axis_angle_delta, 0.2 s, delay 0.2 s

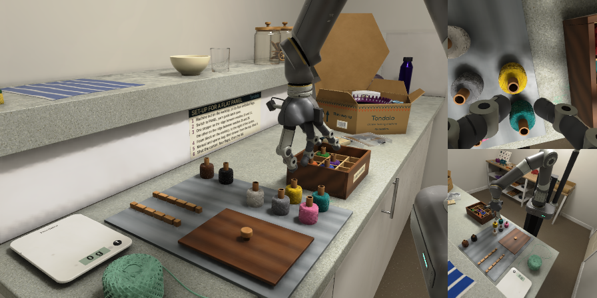R 399 -300 126, -4 -7 -100, -50 -86 8, 24, tips 0 -25 176, 30 124 158, 0 23 179, -30 124 157. Base. Camera 284 567 442, 33 -89 -31, -94 -35 -1

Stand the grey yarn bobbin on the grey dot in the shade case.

position: 2.5 7.3 -0.7; rotation: 0.98 0.18 0.10 0.4; gripper: 2.4; thumb: 0.0 0.0 0.0; index: 0.0 0.2 -0.1; middle: 0.0 -0.1 0.0; ring: 0.0 0.0 0.0
base: 0.0 0.0 0.0
